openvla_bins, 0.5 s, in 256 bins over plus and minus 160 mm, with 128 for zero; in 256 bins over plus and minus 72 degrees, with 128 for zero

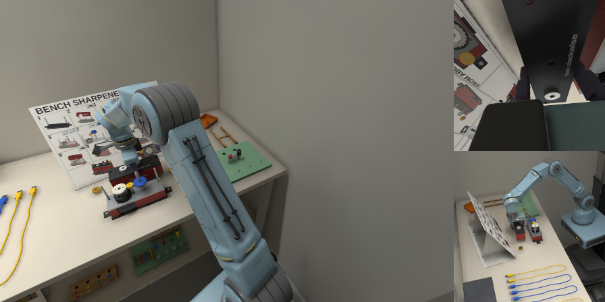R -341 47 707, -1 77 64, 50 56 -67, 57. Base. Camera 550, 0 -77 -64

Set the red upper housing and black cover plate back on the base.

138 86 53 128 128 128 169 128 128 128
